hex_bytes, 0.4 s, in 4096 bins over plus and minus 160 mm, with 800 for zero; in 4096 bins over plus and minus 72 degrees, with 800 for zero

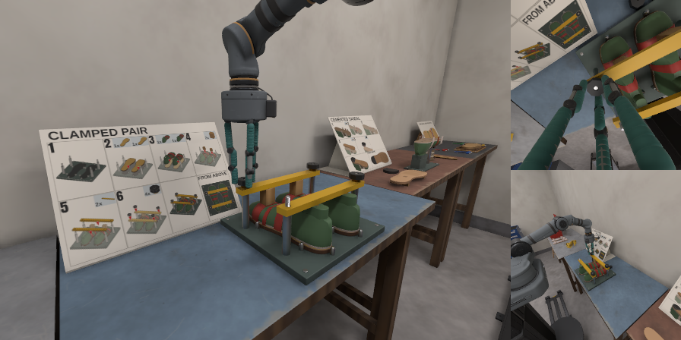R -25 165 543, 0 100 0, 63 0 78, 35. Base. Camera 311, 0 26 97, 100 0 0

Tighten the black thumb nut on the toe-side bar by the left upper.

8027FC801800801806A44800800800
